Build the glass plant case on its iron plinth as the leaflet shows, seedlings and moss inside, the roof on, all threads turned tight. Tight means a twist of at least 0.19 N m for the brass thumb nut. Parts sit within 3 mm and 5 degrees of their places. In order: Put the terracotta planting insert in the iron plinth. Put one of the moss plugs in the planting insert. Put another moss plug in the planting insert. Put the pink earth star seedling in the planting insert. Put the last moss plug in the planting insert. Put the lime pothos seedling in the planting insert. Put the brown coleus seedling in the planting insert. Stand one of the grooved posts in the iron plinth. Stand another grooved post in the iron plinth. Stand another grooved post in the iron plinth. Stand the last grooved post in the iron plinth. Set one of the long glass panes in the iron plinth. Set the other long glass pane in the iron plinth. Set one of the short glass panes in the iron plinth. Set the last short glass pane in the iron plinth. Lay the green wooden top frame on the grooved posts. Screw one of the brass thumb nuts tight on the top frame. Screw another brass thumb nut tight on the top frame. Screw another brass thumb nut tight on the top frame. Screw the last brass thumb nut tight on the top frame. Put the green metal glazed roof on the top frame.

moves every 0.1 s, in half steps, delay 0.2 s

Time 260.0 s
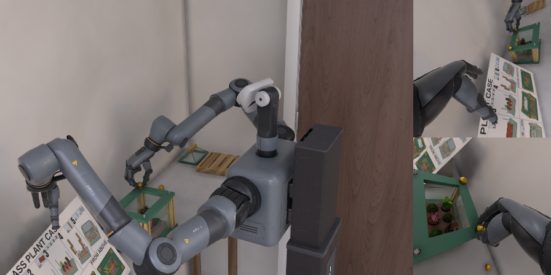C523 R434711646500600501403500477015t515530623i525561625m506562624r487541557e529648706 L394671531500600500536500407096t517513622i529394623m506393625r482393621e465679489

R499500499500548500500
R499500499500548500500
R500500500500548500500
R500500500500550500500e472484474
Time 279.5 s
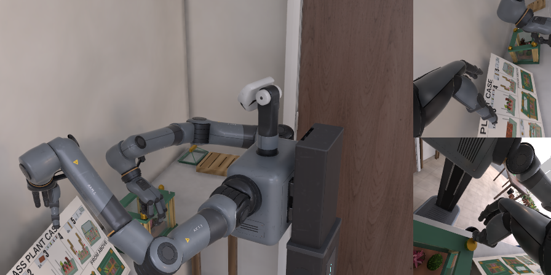C523 R449711587499600500583500445029t520528622i526573625m506573625r487540567e487669660 L394671530500600500537501407096t517513622i529394623m506393625r482393621e465679489

R489500523501470501500t494492501e497480476
R494500527501482501500t498492501e502478496 L501500504
R498500525t501493501e502486511
R504500526t504494501e504484520 L500500503
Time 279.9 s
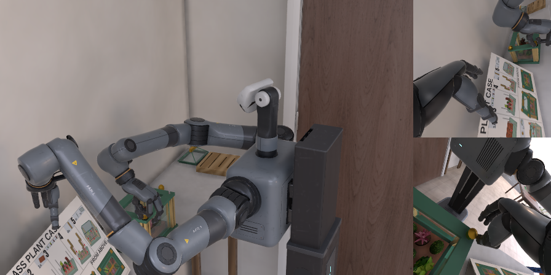C523 R447711591499600499593501464035t510522623i526573625m506573625r487540567e487666655 L394671530500600500537500407096t517513622i529394623m506393625r482393621e465679489

R514502525t506497501e505486527
R522500518t508501500e505492527
R525498507t509505500e506492522
R526498493501500499500t507508500e504496510 L503498497
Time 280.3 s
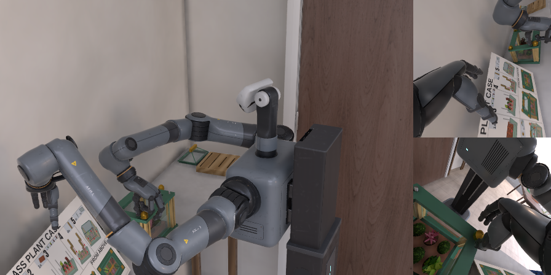C523 R448711595499600500593501464046t512511624i526573625m506573625r487540567e488663660 L393671531500600500536500407096t517513622i529394623m506393625r482393621e465679489

R522500483t505510500
R516500475t501512499
R509500471t498513499
R501500467t496511499 L502500496
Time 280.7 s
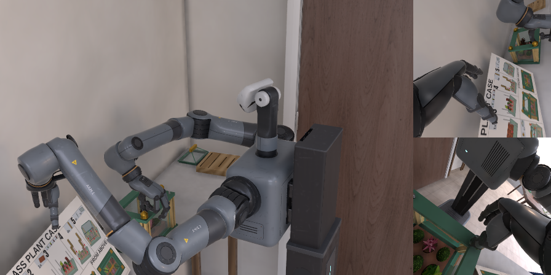C523 R452711594499600501593501464043t524514624i526573625m506573625r487540567e489663661 L393671531500600500536500407096t517513622i529394623m506393625r482393621e465679489

R491500468
R480500475t490502500
R474500489t490495501
R474502504t490492501
